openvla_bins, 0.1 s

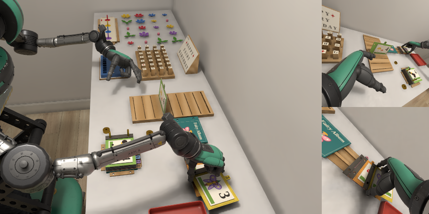R 133 196 863, 3 82 57, 95 -21 24, 58, tips 15 -2 125, 15 99 126, 6 45 62, -10 43 56, -22 42 50. L -145 -111 1153, 6 92 -38, -98 -2 -20, 96, tips 15 12 123, 24 -106 124, 6 -106 125, -10 -41 66, -22 -40 59. Base. Camera 719, 2 -78 -62

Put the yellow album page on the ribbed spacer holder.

128 128 128 128 128 128 114 127 124 129 128 133 129 128 128 128 128 128 128 128 128 128 128 128 128 128 128 128 255 128 128 128 128 128 128 128 128 128 128 128 128 128 128 128 128 128 128
